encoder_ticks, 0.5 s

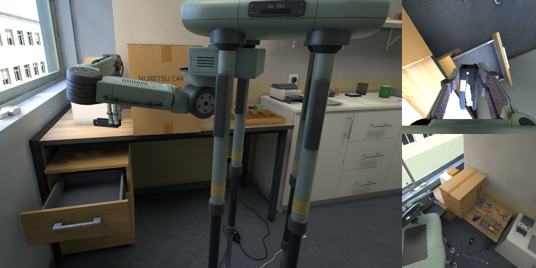R joints -45 99 80 114 -102 -96 -79, 658 -93 876, 0 0 -100, -17 98 0, 38. Torso joints 600. Base. Camera -73 807 1194, 32 -89 -33, -94 -34 2
1531,3170,2955,3340,889,956,1144,38,600,0,0,2048

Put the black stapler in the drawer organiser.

1486,3196,2947,3429,855,982,806,30,600,0,0,2048
